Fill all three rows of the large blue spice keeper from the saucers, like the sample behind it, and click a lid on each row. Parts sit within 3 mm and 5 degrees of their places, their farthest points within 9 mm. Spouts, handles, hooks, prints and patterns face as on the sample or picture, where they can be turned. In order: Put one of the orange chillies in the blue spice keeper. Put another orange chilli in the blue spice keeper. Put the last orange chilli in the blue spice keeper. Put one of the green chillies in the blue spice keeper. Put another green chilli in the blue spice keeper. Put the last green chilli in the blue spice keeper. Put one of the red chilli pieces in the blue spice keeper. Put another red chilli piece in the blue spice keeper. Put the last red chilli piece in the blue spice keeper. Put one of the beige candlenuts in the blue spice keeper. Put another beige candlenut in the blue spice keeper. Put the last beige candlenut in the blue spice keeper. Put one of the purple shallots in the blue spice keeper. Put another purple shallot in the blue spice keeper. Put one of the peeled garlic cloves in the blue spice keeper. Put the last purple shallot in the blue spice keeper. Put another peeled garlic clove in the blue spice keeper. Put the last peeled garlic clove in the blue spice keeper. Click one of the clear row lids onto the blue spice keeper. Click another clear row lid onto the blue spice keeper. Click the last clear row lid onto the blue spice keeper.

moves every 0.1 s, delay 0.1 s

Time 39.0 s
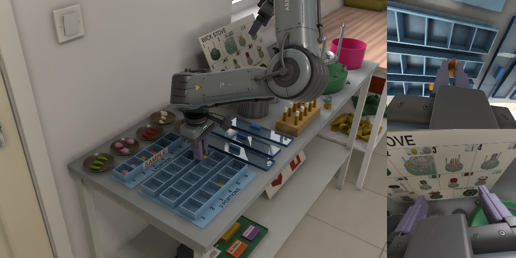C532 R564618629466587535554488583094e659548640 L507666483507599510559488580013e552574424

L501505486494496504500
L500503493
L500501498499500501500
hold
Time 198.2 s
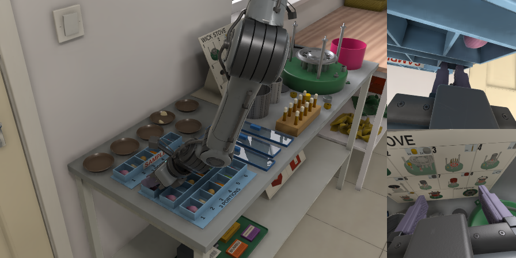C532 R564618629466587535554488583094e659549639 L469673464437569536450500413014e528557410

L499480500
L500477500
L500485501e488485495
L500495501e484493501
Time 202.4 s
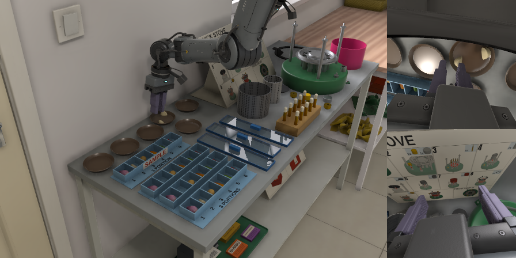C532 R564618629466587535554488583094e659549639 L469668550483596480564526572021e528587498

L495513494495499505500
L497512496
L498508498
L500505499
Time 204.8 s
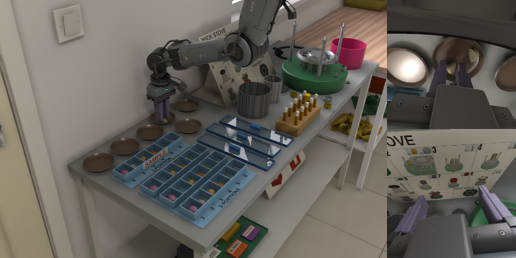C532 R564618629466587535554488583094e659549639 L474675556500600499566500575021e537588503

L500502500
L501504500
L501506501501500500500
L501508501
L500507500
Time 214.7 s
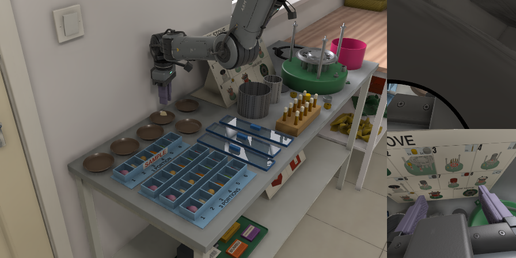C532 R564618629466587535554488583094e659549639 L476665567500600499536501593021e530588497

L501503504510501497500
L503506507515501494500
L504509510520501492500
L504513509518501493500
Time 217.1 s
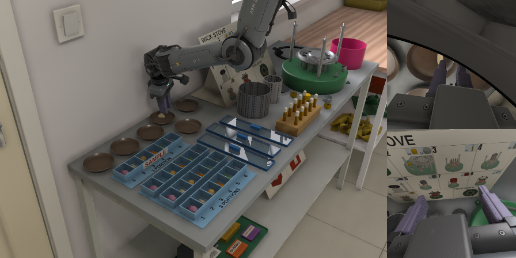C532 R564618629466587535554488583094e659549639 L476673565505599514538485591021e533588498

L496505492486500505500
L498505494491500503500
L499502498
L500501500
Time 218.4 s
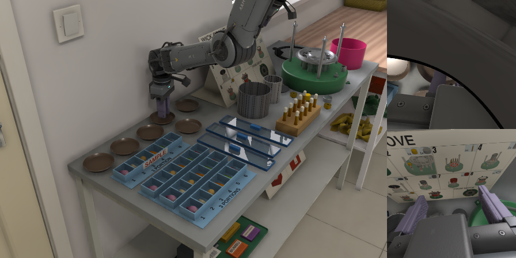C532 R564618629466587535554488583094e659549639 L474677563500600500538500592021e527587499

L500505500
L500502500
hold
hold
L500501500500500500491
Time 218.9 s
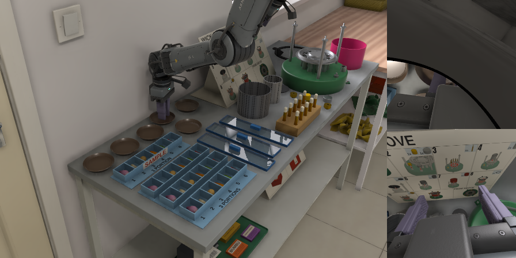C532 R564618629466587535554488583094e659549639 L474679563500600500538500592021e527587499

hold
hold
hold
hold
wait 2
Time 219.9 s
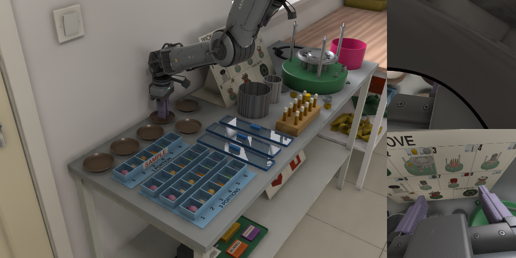C532 R564618629466587535554488583094e659549639 L474678563499600501538500592014e527587499

L502495498
L501486499
L500477499500501500500
L500474497500503500500
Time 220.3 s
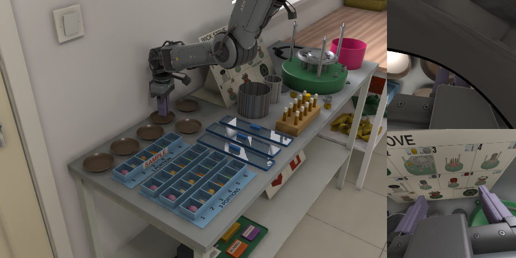C532 R564618629466587535554488583094e659549639 L474674563500600500538500592014e528588497

L500476494499506500500
L500483490499511500500
L501492484500517500500
L501498476500524499500
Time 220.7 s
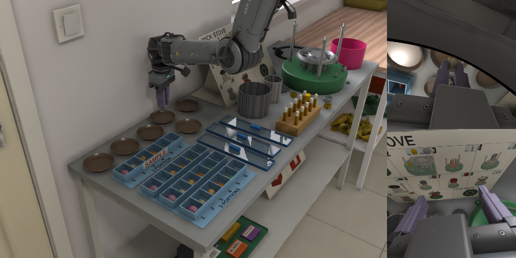C532 R564618629466587535554488583094e659549639 L475665559499600500550500587014e531589493

L502500469500531499500
L502500463500538500500
L502501458500544500500
L502501453500549500500e505502471
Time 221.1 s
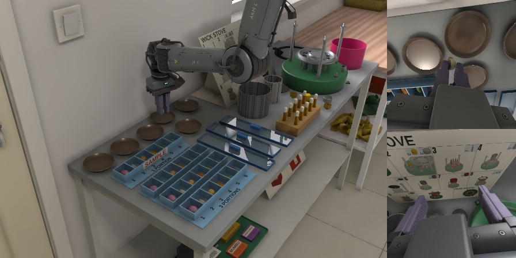C532 R564618629466587535554488584094e659549639 L476665542500600500591500542014e536591480

L502500451500552500500e503500471
L503500449500553500500e501499471
L504500449500553499500e496497468
L503500448499554499500e490493462
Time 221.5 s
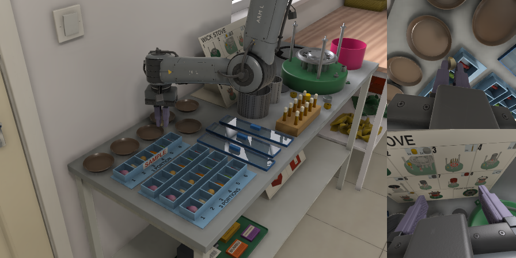C532 R564618629466587535554488583094e659549639 L476665523499600501597501474014e536591470

L502500448500554500500e485487453
L503501448500553499500e482482446
L503501448500553499500e482476444
L503500451500552500500e484471446
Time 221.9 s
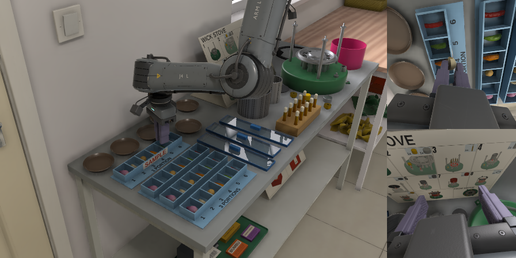C532 R564618629466587535554488584094e659549639 L478665497500600500538500407014e529583443

L503500453500549500500e487468450
L503500457500545499500e489469459
L502500463500540500500
L501502471501532500500
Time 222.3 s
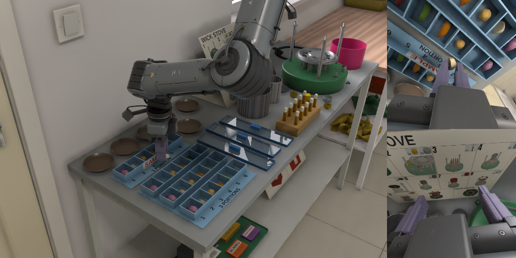C532 R564618629466587535554488584094e659548639 L479665479500600500471500404014e524569424

L501504476500525500500
L500506483500517500500
L501508489500512500500
L501508494500507500500
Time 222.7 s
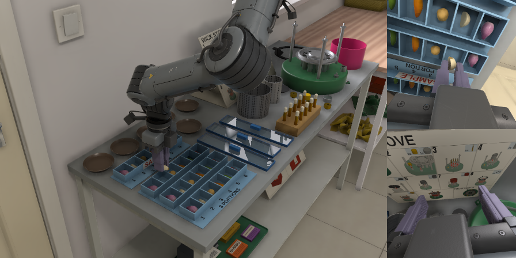C532 R564618629466587535554488584094e659548639 L479667471500600500446500416014e522564419

L500505497
hold
hold
hold
L499502501
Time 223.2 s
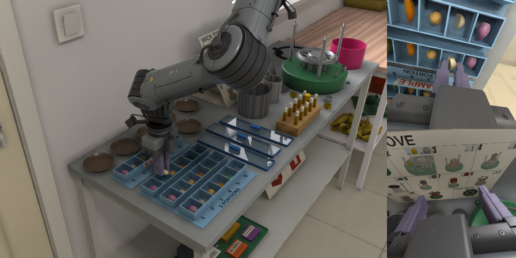C532 R564618629466587535554488583094e659548639 L479668470500600500442500418014e521563418

L498505502
L498510502
L498515501
L499517500
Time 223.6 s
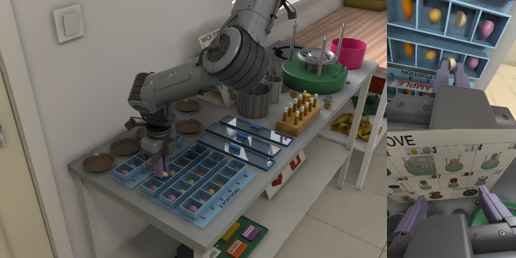C532 R564618629466587535554488583094e659549639 L478673470500600500442500418014e521565421

L500516501e504509507
L501511500
L500506500500500500503
L499503500
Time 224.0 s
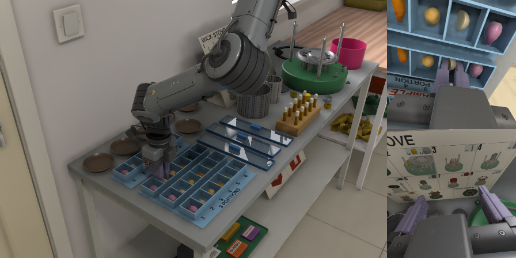C532 R564618629466587535554488583094e659549639 L478678470500600500442500418014e522568423

hold
hold
hold
hold
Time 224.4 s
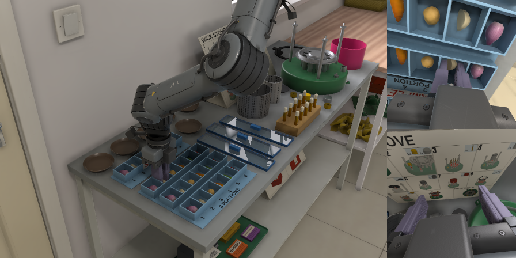C532 R564618629466587535554488583094e659549639 L478678471500600500442500418017e522568423

hold
L500496500
L500491500
L500483500
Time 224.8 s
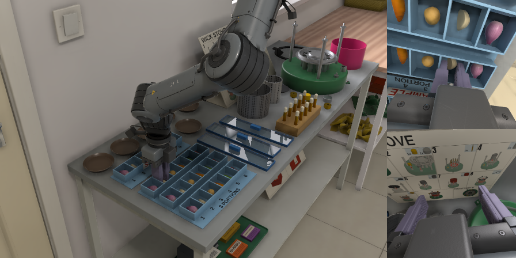C532 R564618629466587535554488583094e659549639 L478677471500600500442500418017e522568423

L500477500500500500503
L500475499
L501478499500499500500
L501486500500495500500
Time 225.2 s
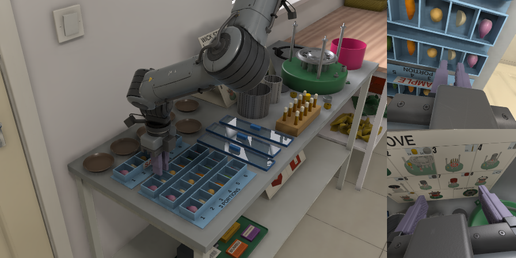C532 R564618629466587535554488583094e659549639 L478667471500600500443500418017e521564419

L503494501500491499500e506503500
L505499502500485499500e511507502
L507500502500478500500e514508503
L509500502500469500500e518510503
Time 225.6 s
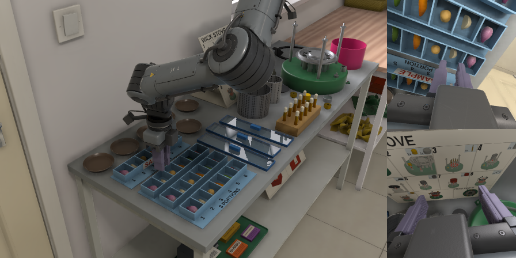C532 R564618629466587535554488583094e659549639 L480665471500600500458500409020e523564418

L511500503500462500495e523513505
L513501503500456500500e528516508
L514501504500452500500e532517511
L515500504499449500500e535518515
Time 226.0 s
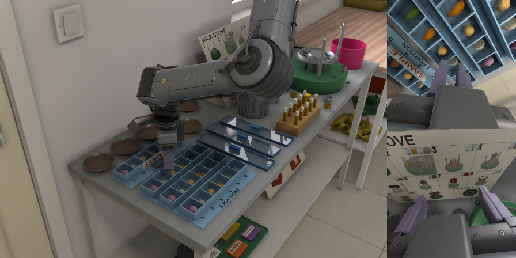C532 R564618629466587535554488583094e659549639 L485665472500600501518500402020e533569420

L516500504499446500500e538518519
L516501504500445500500e540517522
L516501503500446500500e540516526
L515500504499446500500e541515530
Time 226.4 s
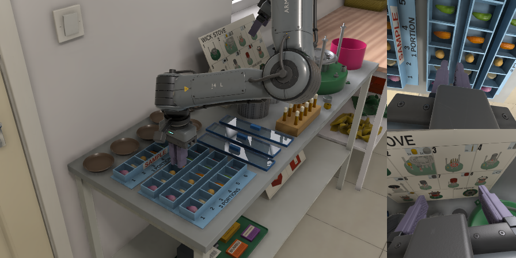C532 R564618629466587535554488583094e659549639 L492665474500600501589500454015e554579431

L515500504499446500500e541512533
L515500504500447500500e540509534
L515500504500449500500e538505533
L514500504499453500500e533501529
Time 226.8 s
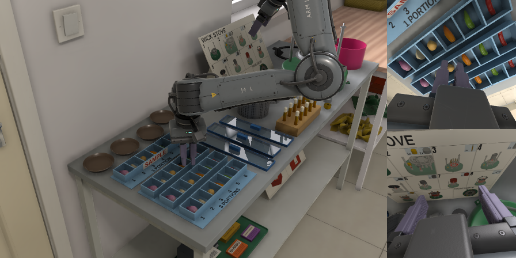C532 R564619629466587535554488583094e659549639 L498665475500600500597500524015e568582442

L512500503499458500500e528498524
L509500502500466500500
L508500502500473500500
L505500501500480501500
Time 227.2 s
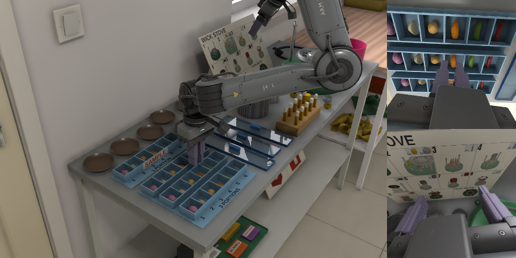C532 R564618629466587535554488583094e659549639 L504665476501600500567499574015e580582454

L503500501500487501500
L502500500500493500500
hold
hold
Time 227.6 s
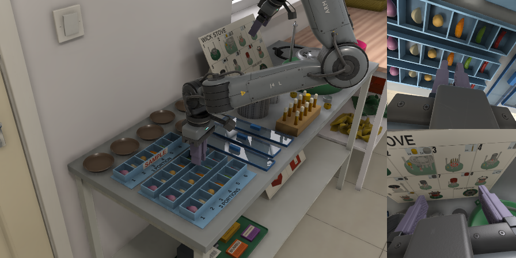C532 R564618629466587535554488583094e659549639 L505665477500600500553500585015e584581456

hold
L501501499
L502503498
L503509497
L503514498499501500500
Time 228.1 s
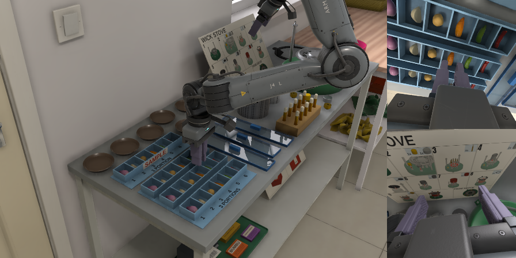C532 R564618629466587535554488583094e659549639 L505665476500600500553500585015e584581456

L502516499
L500517500
L500517500
L500515500
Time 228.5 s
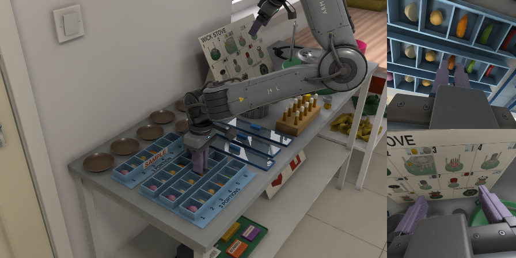C532 R564618629466587535554488583094e659549639 L506672476500600499554501584015e581580449

L500510500
L500506501
hold
hold
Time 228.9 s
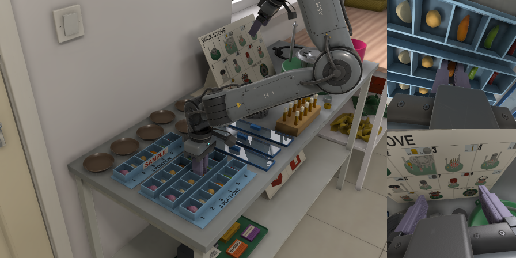C532 R564618629466587535554488583094e659549639 L506677476500600499554500584015e579581447

hold
L501499501
hold
L501499501
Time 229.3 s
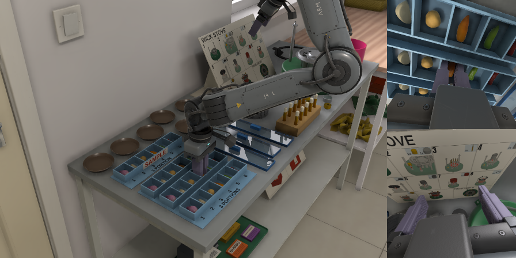C532 R564618629466587535554488583094e659549639 L506677476500600499554500584015e579581447

hold
L500499500
hold
L500500501
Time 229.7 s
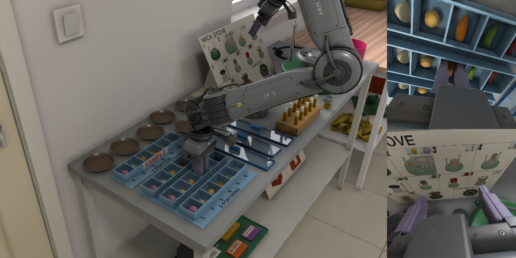C532 R564618629466587535554488583094e659549639 L506677476500600499554500584015e579580447

hold
L501500501
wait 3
L500497500
L500492500
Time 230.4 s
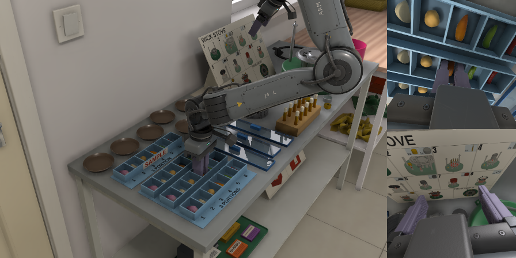C532 R564618629466587535554488583094e659549639 L507676476500600499554501584015e579580447

L500485500
L501480500
L503478498
L506480495
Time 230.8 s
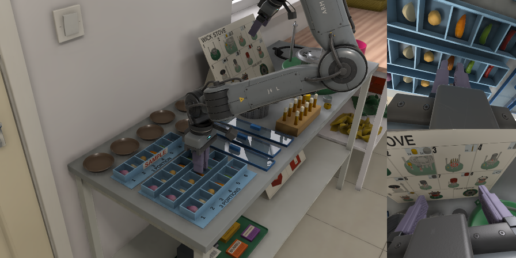C532 R564618629466587535554488583094e659549639 L507669476500600500554500584015e584580451

L512488490
L519495484
L523499481
L521500482
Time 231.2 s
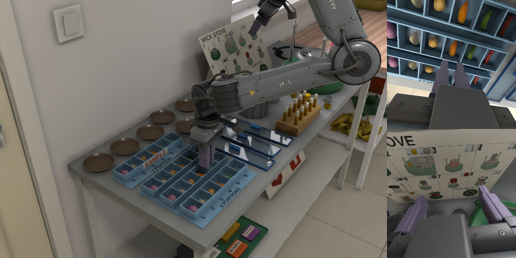C532 R564618629466587535554488583094e659549639 L512664472500600499554500584015e590577452

L515500488
L509500493
hold
L501500499
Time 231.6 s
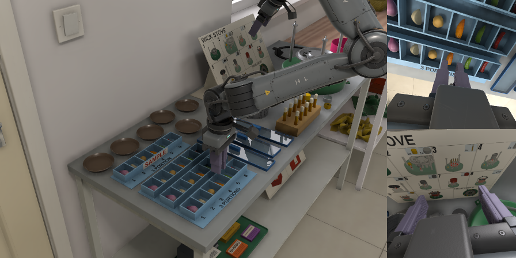C532 R564618629466587535554488583094e659549639 L519664467500600499554500584015e595572448

hold
hold
L501502499501502500500
L502504498501504500500
L502508497500505500500
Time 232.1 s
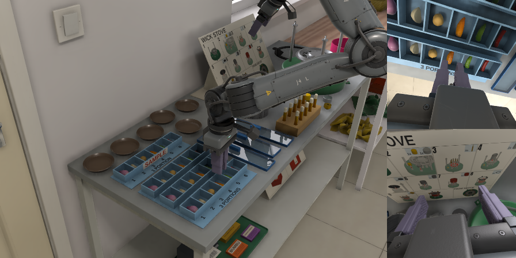C532 R564618629466587535554488583094e659549639 L519665466500600500556500583015e595571447

L501512498500505500500
L500516499500504500500
L500517500
L500516500
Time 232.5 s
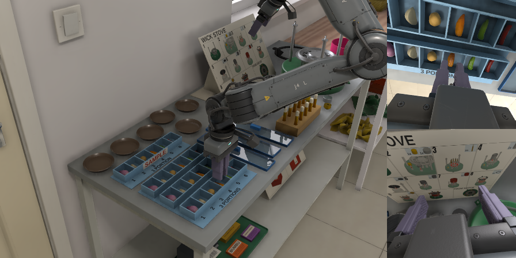C532 R564618629466587535554488583094e659549639 L520671465500600500561500579015e592572443

L500514501
L500510500
L500505500
L500502500500499500500
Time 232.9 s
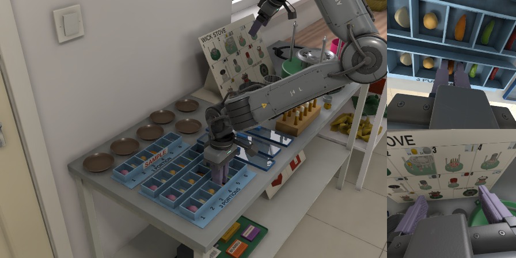C532 R564618629466587535554488583094e659549639 L520676465500600500561500579015e590572442

hold
L500500500500498500500
L501499500500498500500
L501499501500497500500
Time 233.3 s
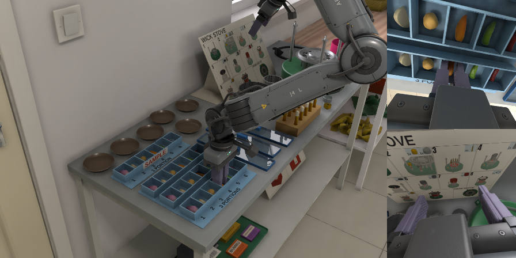C532 R564618629466587535554488583094e659549639 L520676465500600500559500580015e590573442

L501499501500496500500
L501500501500497500500
L501500501500498500500
L500500501500498500500
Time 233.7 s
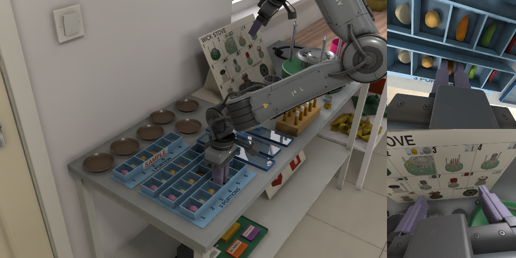C532 R564618629466587535554488583094e659549639 L520676466500600500555500583015e591573444

L500500500
hold
hold
hold
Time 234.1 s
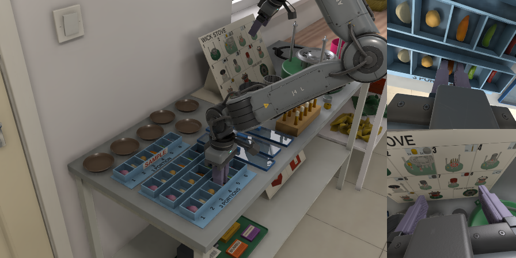C532 R564618629466587535554488583094e659549639 L520676466500600500554500584015e591573444

L500495500
L500488500
L500481500
L499476502
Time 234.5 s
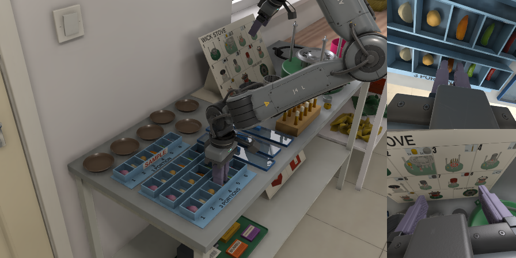C532 R564618629466587535554488583094e659549639 L520674466500600500554500584015e592572445

L496479513
L492487525500501500500
L488494536500502500500
L487498539500502500500
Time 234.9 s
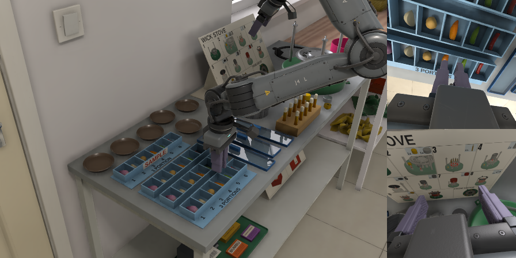C532 R564618629466587535554488583094e659549639 L518665473500600500555500583015e593574448

L490500531
L495500519500501500500
L498500509
hold
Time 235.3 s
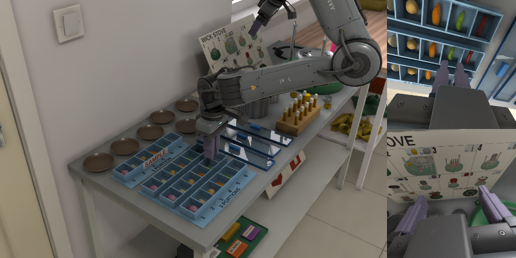C532 R564618629466587535554488583094e659549639 L514665485500600500557500582015e588576448

hold
hold
L498500498
L495501495500501500485
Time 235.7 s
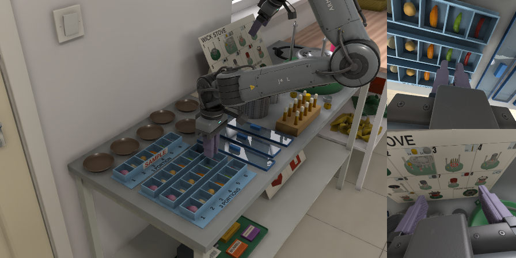C532 R564618629466587535554488583094e659549639 L514665485500600500557500582015e588577448

L490504490500502500500
L485506486500503500500
L483508484500504500500
L484509484500503500500
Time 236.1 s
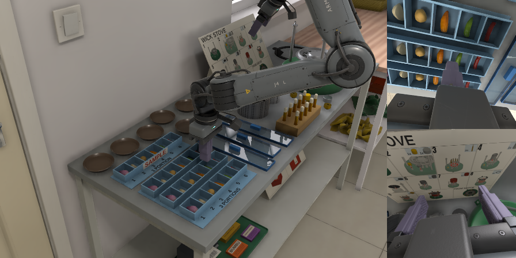C532 R564618629466587535554488583094e659549639 L508667480500600500560500580000e585580452

L488508488500502500500
L493505493
L497502497499501500500
hold
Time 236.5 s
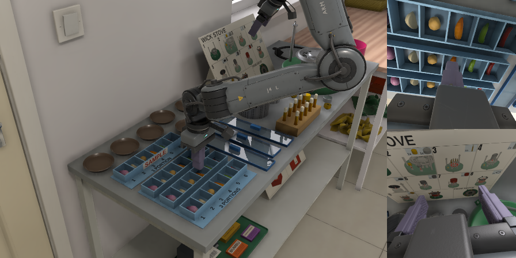C532 R564618629466587535554488583094e659549639 L505670476500600500562500579000e582581452

L500500500500500500500
hold
hold
L500501500
L500502500
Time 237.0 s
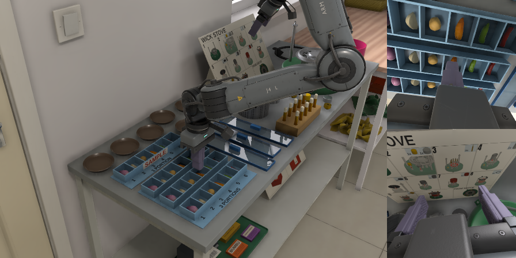C532 R564618629466587535554488583094e659549639 L504670476500600500562500578000e581581452

L500504499
L500506499
L500508500
L500509501
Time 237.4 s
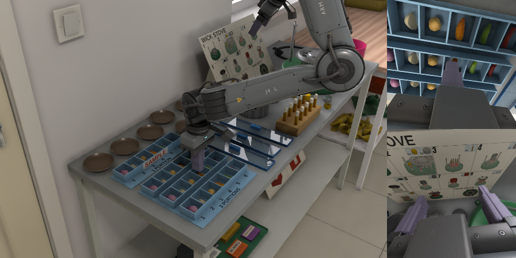C532 R564618629466587535554488583094e659549639 L504671476500600500562500578000e581581451

L500509500
L500508500
L500505500
L500503500
